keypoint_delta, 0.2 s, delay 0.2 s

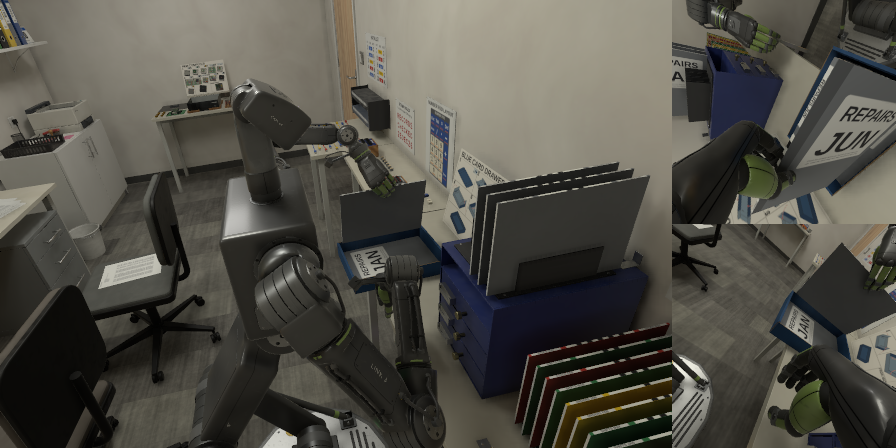R 58 721 778, 0 100 1, -15 -1 99, 32, tips 15 23 124, 21 70 126, 4 71 125, -13 71 122, -27 73 109. L 102 583 1173, 48 81 33, -21 -26 94, 0, tips 16 -39 124, 21 -54 125, 5 -54 125, -12 -56 121, -27 -52 110. Base. Camera 834, -5 50 86, 99 10 0

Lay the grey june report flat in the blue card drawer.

R500500500500500505501500496m500500500l500500500 L503547502496500504494498513t500485495i499510496m500504498r500500500 B500500500
